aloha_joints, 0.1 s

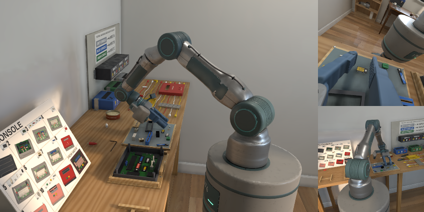R joints 50 55 84 -21 92 -23, 251 -408 46, -74 33 -59, 35 93 8, 37. Torso joints 130. Base. Camera 590 947 660, -21 -91 -35, -98 21 4
[0.880, 0.957, 1.462, -0.369, 1.606, -0.393, 0.41, 0.130, 0.000, 0.000, 0.000]

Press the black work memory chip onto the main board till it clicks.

[0.881, 0.958, 1.467, -0.364, 1.600, -0.400, 0.41, 0.130, 0.000, 0.000, 0.000]
